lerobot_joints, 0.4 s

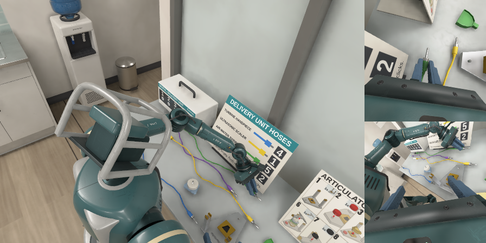R joints -16 31 53 142 -63 98 -9, 254 -250 250, 35 85 -41, 76 -51 -41, 110. L joints 86 4 -113 55 -52 39 -50, 580 -88 49, 12 -58 -80, -99 -14 -4, 14. Torso joints 439. Base. Camera -26 -436 1035, 38 63 -68, 87 -50 3
{"right_j1.pos": -15.6, "right_j2.pos": 30.9, "right_j3.pos": 53.3, "right_j4.pos": 141.8, "right_j5.pos": -62.6, "right_j6.pos": 97.6, "right_j7.pos": -8.6, "right_grip.pos": 100, "left_j1.pos": 85.9, "left_j2.pos": 4.3, "left_j3.pos": -113.5, "left_j4.pos": 55.2, "left_j5.pos": -51.7, "left_j6.pos": 38.6, "left_j7.pos": -50.4, "left_grip.pos": 13, "t1.pos": 439.3, "forward.pos": 0.0, "left.pos": 0.0, "turn_left.pos": 0.0}

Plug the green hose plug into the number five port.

{"right_j1.pos": -15.6, "right_j2.pos": 30.9, "right_j3.pos": 53.3, "right_j4.pos": 141.9, "right_j5.pos": -62.6, "right_j6.pos": 97.6, "right_j7.pos": -8.6, "right_grip.pos": 100, "left_j1.pos": 105.7, "left_j2.pos": 15.6, "left_j3.pos": -126.5, "left_j4.pos": 83.6, "left_j5.pos": -54.3, "left_j6.pos": 23.9, "left_j7.pos": -24.6, "left_grip.pos": 0, "t1.pos": 439.4, "forward.pos": -0.1, "left.pos": -0.1, "turn_left.pos": 0.0}
